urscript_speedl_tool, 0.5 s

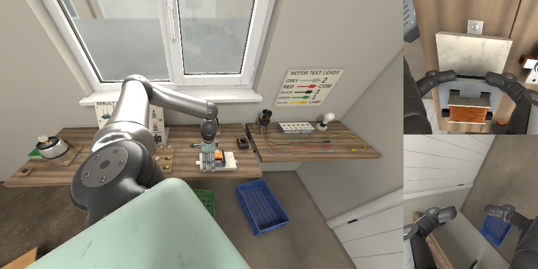R 641 538 -151, 63 76 14, -63 61 -49, 38, tips 0 -29 129, 23 103 129, 0 27 131, -23 103 129. L 31 636 476, 0 100 -1, -5 1 100, 39, tips 0 29 129, 23 -97 134, 0 -27 130, -23 -97 134. Base. Head 52 43. Camera 689, 0 69 73, 100 0 0

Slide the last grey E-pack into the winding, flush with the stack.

speedl(in_tool([0.001, 0.000, 0.000, 0.00, 0.00, 0.00]), a=5) # right
rq_move(178) # right
set_thumb([0.000, 0.000, 0.000]) # right
set_index([0.000, 0.000, 0.000]) # right
set_middle([0.000, 0.000, 0.000]) # right
set_ring([0.000, 0.000, 0.000]) # right
speedl(in_tool([-0.019, 0.000, 0.000, 0.00, 0.00, 0.00]), a=5) # left
rq_move(179) # left
set_thumb([0.000, -0.002, 0.000]) # left
set_index([0.000, -0.002, -0.002]) # left
set_middle([0.000, 0.002, -0.001]) # left
set_ring([0.000, -0.007, -0.007]) # left
set_base([0.000, 0.000, 0.000])
set_head([0.00, 0.00])
